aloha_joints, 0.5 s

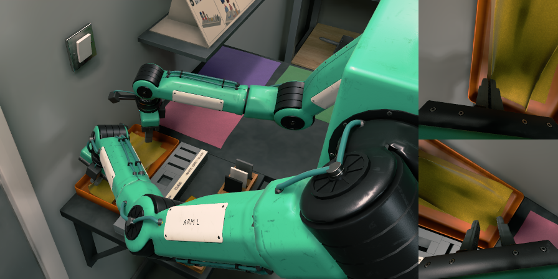R joints 31 7 -22 68 10 -87 -23, 682 -204 72, 16 -7 -98, 63 -76 16, 33. L joints 45 -4 -57 41 20 -58 -45, 729 -16 30, 39 -1 -92, -92 1 -39, 2. Torso joints 846. Base. Camera 104 549 947, 32 -65 -69, -89 -46 2
[0.793, -0.078, -1.002, 0.722, 0.342, -1.018, -0.787, 0.02, 0.536, 0.123, -0.376, 1.188, 0.173, -1.523, -0.400, 0.30, 0.846, 0.000, 0.000, 0.000]

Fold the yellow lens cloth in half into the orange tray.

[0.793, -0.077, -1.002, 0.723, 0.342, -1.019, -0.788, 0.00, 0.523, 0.070, -0.279, 1.196, 0.126, -1.622, -0.141, 0.30, 0.846, 0.000, 0.000, 0.000]
